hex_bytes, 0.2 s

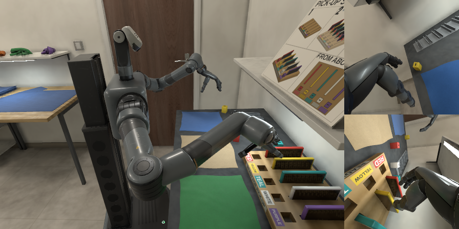R 375 465 591, 70 71 -3, 6 -2 100, 46, tips 17 15 123, 26 78 125, 6 79 125, -13 40 67. L 235 427 1186, 0 100 0, -99 0 -15, 96, tips 17 13 122, 29 -106 123, 6 -107 125, -18 -107 121. Base. Camera 1379, -2 45 89, 100 5 0

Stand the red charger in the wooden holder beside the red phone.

87996175083C8A985D828800800800800800800800800800800800800800800800800800800000800800800800800800800800800800800800800800800
